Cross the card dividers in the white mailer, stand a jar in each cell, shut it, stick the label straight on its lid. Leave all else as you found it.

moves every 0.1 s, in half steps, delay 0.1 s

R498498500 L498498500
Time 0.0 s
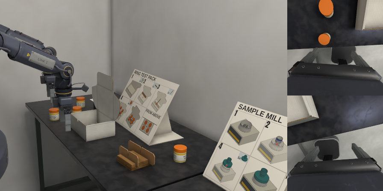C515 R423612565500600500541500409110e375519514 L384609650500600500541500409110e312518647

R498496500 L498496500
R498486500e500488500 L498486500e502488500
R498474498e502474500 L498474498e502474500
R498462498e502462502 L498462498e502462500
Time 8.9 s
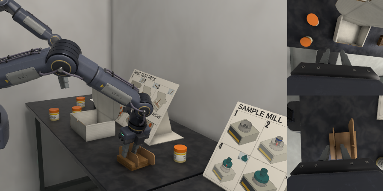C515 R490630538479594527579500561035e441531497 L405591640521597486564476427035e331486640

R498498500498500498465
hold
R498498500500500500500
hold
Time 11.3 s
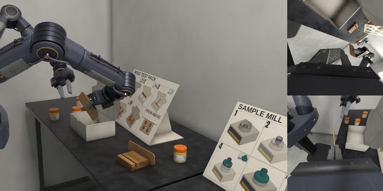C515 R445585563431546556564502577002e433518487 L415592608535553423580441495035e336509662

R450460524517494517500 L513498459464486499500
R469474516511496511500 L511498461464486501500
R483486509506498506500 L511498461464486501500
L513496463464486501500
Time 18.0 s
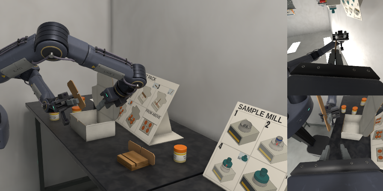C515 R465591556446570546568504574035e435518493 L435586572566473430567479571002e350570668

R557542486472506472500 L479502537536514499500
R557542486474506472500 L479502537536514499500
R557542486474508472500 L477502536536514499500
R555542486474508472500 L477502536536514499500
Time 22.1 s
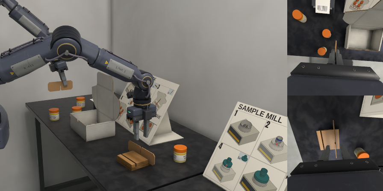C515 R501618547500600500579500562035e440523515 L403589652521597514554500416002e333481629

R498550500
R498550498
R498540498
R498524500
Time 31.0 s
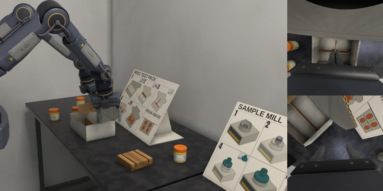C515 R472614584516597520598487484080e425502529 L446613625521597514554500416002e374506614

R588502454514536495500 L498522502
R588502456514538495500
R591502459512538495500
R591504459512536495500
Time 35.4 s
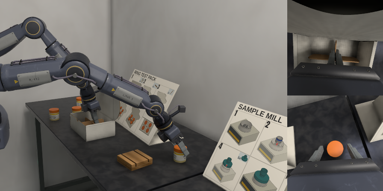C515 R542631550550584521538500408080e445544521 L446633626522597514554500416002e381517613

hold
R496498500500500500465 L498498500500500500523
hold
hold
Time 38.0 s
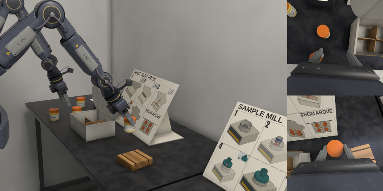C515 R485610580549584525547500412050e415497543 L398616655528595517554500416080e349490631

R401476559 L416510548502500498500
R405476557500496502500 L437506535
R403480561500494502500 L456504525500500498500
R405488561500494500500 L479502510
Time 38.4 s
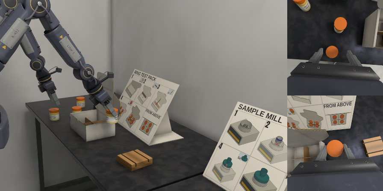C515 R465605593547584527550500413050e399491554 L384617663529594518554499416080e342489638

R407496561500496500500
R409508559500496500500
R420518554500496500500
R439520540500496500500
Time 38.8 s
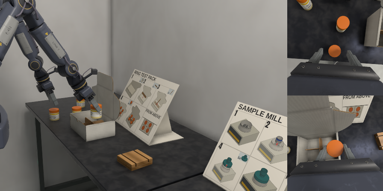C515 R446607605546584529553500415050e382492565 L384618664529594518554499416080e341490639

R458514527
R479508512
hold
hold
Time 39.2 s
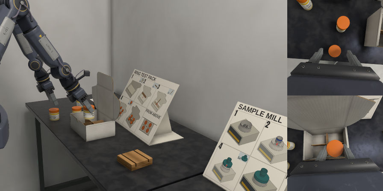C515 R441609610546584529554500416050e377494569 L384618664529594518554499416080e341490639

hold
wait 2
R500498496 L500498496
R502498494
hold
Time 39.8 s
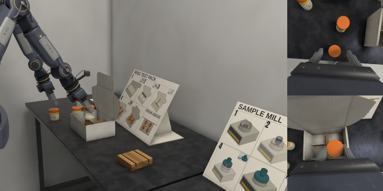C515 R441609609546584529554500416050e378494569 L384618664529594518554499416080e341490638

hold
hold
R498518498
R498542498 L500500498
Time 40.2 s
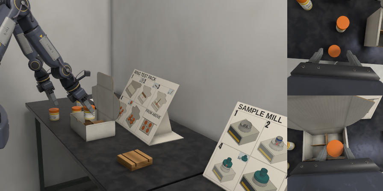C515 R441609609546584529554500416050e378494569 L384618664529594518554499416080e341490638

R500564498 L500514498
R500572498 L498532498502500500500
R498564498 L498546496
R498552498 L498552496
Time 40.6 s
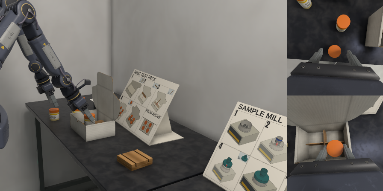C515 R441623609546584529554500416050e383504577 L384622664529594518554500416080e348494638

R498538498 L496546496
R498524498 L496534498
R498510498 L498514498
L498504498
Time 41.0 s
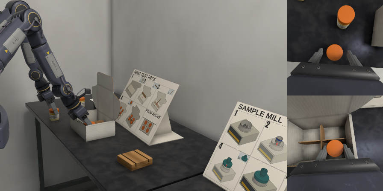C515 R441630609546584529554500416050e385509579 L383631663529594518554500416080e355500639

hold
R500498498500498500511 L500498498500500500465
L500498498
hold
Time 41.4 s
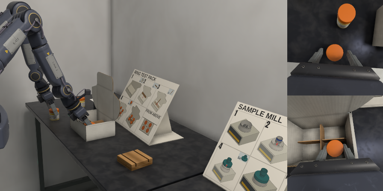C515 R441630609546584529554500416050e385509579 L383631663529594518554500416079e355500639

hold
hold
hold
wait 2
R498478498 L498478498
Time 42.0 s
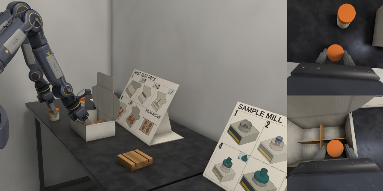C515 R441630609546584529554500416061e386509579 L383631663529594518554500416051e355500639

R498456498 L502456496
R500426498 L517436487
R500416494498498502479 L536432475
R503436490493488508500 L559438460
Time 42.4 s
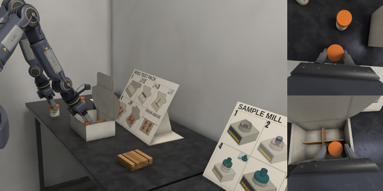C515 R441619609545584530555500416061e382499572 L386622662529594518554500416051e347491635

R505468482491478515500 L576448452
R510486479489472519500 L586454446
R510490479489470519500 L584456446e515492461
R510488477489470517500 L584460444e519498465
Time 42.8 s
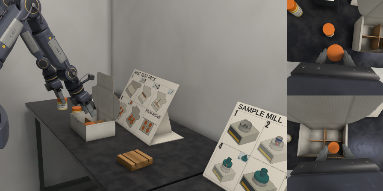C515 R443613606532590529567501426040e397493558 L402611652529594518554500416051e350487625

R516482473491468515500 L586466444
R524476470495466514500 L589476442
R533468464497464510500 L591484439
R539458457500464504500 L589494440
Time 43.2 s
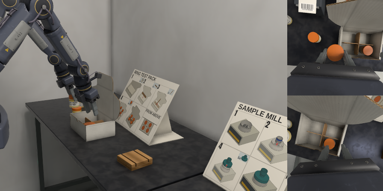C515 R447609600515594530582505444040e411492540 L420605640529594518554500416051e356489618

R544450449502464502500 L589502439
R548446443502464498500 L587510440
R551444438502464496500 L587514442
R545446435500466494500 L580514446
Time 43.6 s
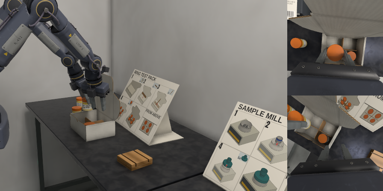C515 R457598589506594533594505467040e417492521 L439607628528594519554500416051e368498609

R539450439501472492500 L572512451
R528460454500480494500 L555506462
R518474469498486496500 L536502475
R507488486 L517500489
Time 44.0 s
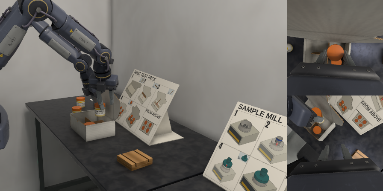C515 R465589577504594534599501485040e416490511 L453609618529594519554500416051e375505604

R500494496500498498500
hold
hold
hold
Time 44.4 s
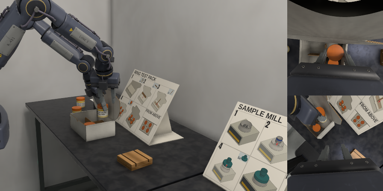C515 R465588576504594534599500487040e416490510 L455609617529594518554500416051e375506604

hold
R496500504
R496498506 L496498504
hold
hold
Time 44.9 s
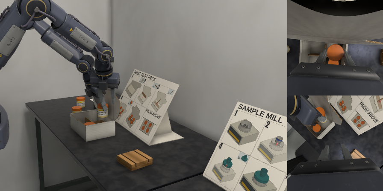C515 R465588577504594534599500487040e416490511 L455609618529594518554500416051e375506604

hold
L498518500
L498540502
L498562502
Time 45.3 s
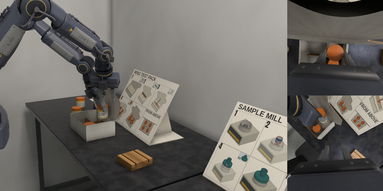C515 R465588577504594534599500487040e416490511 L455613618529594519554500416051e377508604

L496572502
L496568500
L498552500
L498536500
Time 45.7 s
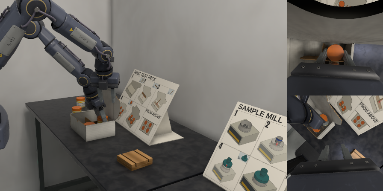C515 R465588577504594534599500487040e416490511 L455627618529594519554500416051e382516603

L496524502500500500511
L498510502
L498502500
hold
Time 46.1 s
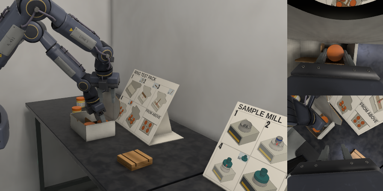C515 R465588577504594534599500487040e416490511 L455630618529594519554500416052e383519603

hold
hold
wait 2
L496478502
L496454502
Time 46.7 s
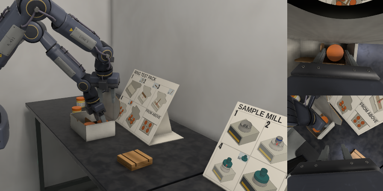C515 R465588577504594534599500487040e416490511 L455631618529594519554500416062e383518603

L496426502
L491414507
L469436534
L445470564500500500518
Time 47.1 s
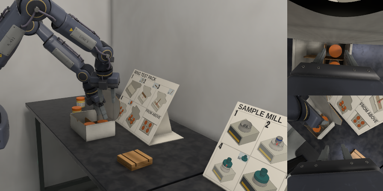C515 R465588577504594534599500487040e416490511 L454617619529594519554500416062e378510604

L431492585
L431498589
L433500587
L433500589
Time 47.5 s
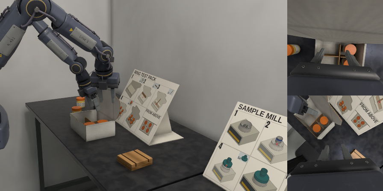C515 R465588577504594534599500487040e416490511 L440614636529594518554500416080e369501617

L433500587
L433502587
L434506583
L434508581
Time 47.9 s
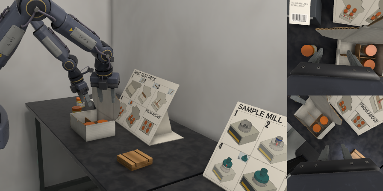C515 R465588577504594534599500487040e416490510 L427614655529594518554500416080e361499630

L436510579
L442512574
L458510555
L471506536
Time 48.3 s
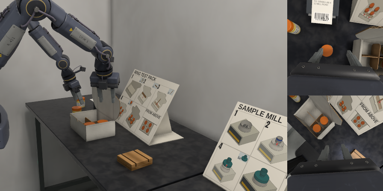C515 R465588577504594534599500487040e416490510 L414617671529594518554500416080e353500642

L487502515
L496500504
hold
hold
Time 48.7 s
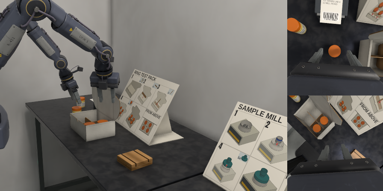C515 R465588577504594534599500487040e416490511 L412618674529594519554500416080e351500644

hold
hold
L498498498
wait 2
L498516498
L498534498
R498500500 L498550498
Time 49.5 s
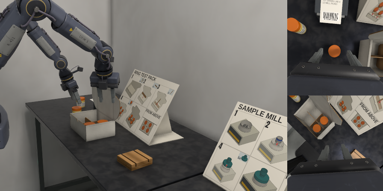C515 R465588577504594534599500487040e416490511 L412620674529594518554500416080e354502644

L496552500
L496546500
L496532500
L498514498
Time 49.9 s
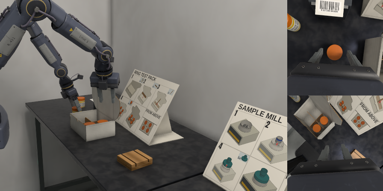C515 R465588577504594534599500487040e416490511 L412630674529594518554500416080e358508645

L498504498
hold
L498498498500500500465
hold
L498498500
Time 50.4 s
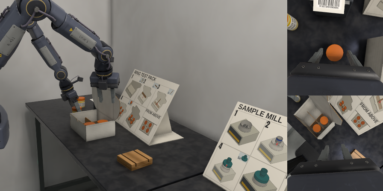C515 R465588577504594534599500487040e416490511 L412631674529594519554500416080e359509645

hold
hold
hold
hold
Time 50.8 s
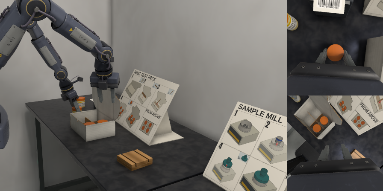C515 R465588577504594534599500487040e416490511 L412631674529594518554500416051e359509645

hold
L498478498
L500456496
L509436485
L522428468e480460476
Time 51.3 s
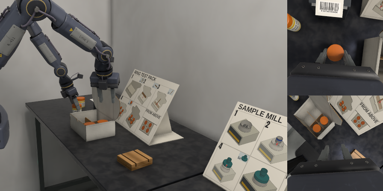C515 R465588577504594534599500487040e416490511 L412624673529594518554500416051e356503643

L538430447e495462462
L547438433e508468448
L552446424
L554450424
